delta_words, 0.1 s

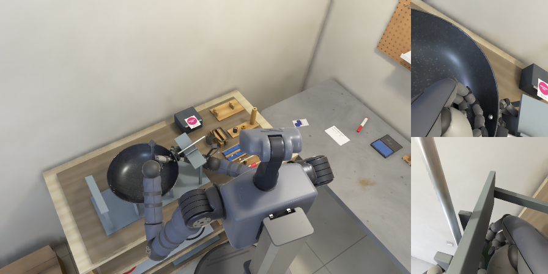R -135 1301 921, -74 -42 -52, -60 5 80, 0, tips 17 36 106, 19 54 108, 7 44 68, -10 41 60, -21 40 55. L -149 1293 899, 64 54 54, 77 -49 -41, 0, tips 17 -39 107, 19 -52 108, 6 -43 74, -10 -40 66, -21 -39 60. Base. Camera 1478, 1 78 62, 100 -2 0

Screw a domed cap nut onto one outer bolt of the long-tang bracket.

R right 0 open 1t502502499i500498499m500500500r500499500l500500500 L right 1 near 1 open 1t500499499i500503498m500500500r500500499l500499499 B500500500
